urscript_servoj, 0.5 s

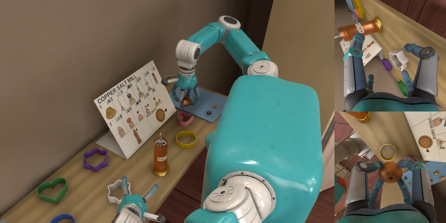R joints 78 75 -59 137 -77 92 -9, 310 -249 1042, 0 -1 -100, -2 -100 1, 47, tips 0 -30 123, 31 0 123, 0 31 123, -30 0 123. L joints 59 77 -91 135 31 -12 66, 338 145 909, 28 -77 -58, -66 28 -69, 105, tips 0 46 122, 73 0 123, 0 -73 123, -51 0 123. Torso joints 458. Base. Camera 56 627 1697, 28 -74 -62, -93 -36 1
servoj([1.3641, 1.3165, -1.0217, 2.3964, -1.3362, 1.6083, -0.1602]) # right
rq_move(159) # right
set_thumb([0.000, -0.030, 0.123]) # right
set_index([0.031, 0.000, 0.123]) # right
set_middle([0.000, 0.031, 0.123]) # right
set_ring([-0.030, 0.000, 0.123]) # right
servoj([1.0332, 1.3468, -1.5923, 2.3648, 0.5457, -0.2107, 1.1499]) # left
rq_move(42) # left
set_thumb([0.000, 0.046, 0.122]) # left
set_index([0.073, 0.000, 0.123]) # left
set_middle([0.000, -0.073, 0.123]) # left
set_ring([-0.051, 0.000, 0.123]) # left
set_torso([0.458])
set_base([0.000, 0.000, 0.0000])

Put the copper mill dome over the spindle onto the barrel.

servoj([1.5769, 0.7792, -1.0942, 2.1163, -1.3563, 1.6818, -0.3200]) # right
rq_move(189) # right
set_thumb([0.000, -0.019, 0.119]) # right
set_index([0.018, 0.000, 0.118]) # right
set_middle([0.000, 0.017, 0.119]) # right
set_ring([-0.017, 0.000, 0.118]) # right
servoj([1.0340, 1.3471, -1.5930, 2.3650, 0.5460, -0.2098, 1.1496]) # left
rq_move(41) # left
set_ring([-0.052, 0.000, 0.123]) # left
set_base([0.000, 0.000, 0.0001])
